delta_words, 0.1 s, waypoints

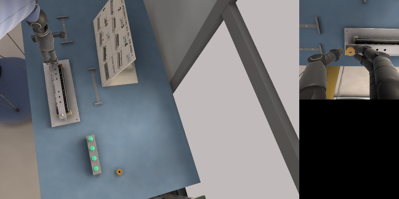R -311 1039 594, -1 100 0, 22 0 -98, 31, tips 0 -27 177, 15 25 178, -15 26 178. Base. Camera 2002, 15 93 35, 99 -16 0

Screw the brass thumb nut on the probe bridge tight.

R left 1 near 1 ccw 34 open 1t500500500i500500500m500500500 B500500500
